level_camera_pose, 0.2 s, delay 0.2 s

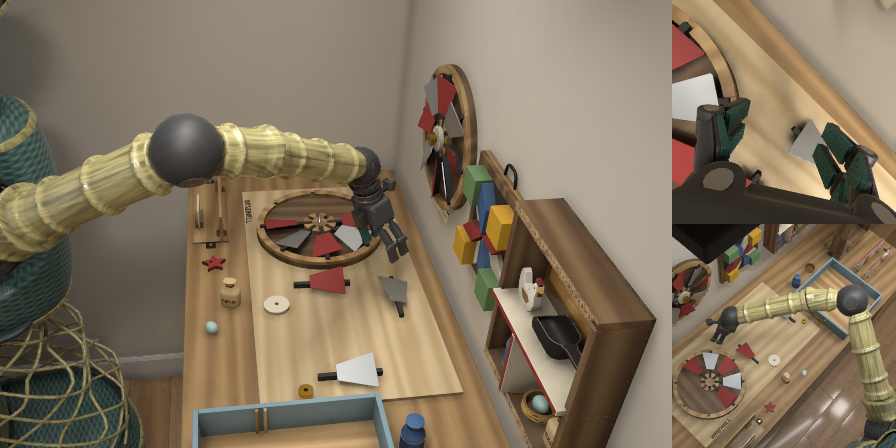R 151 972 1323, 31 95 9, 56 -10 -82, 91. Camera 1065, 2 57 82, 100 -4 0
R538743581531595509556490418091

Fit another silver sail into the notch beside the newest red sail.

R543748562505600501518500402091
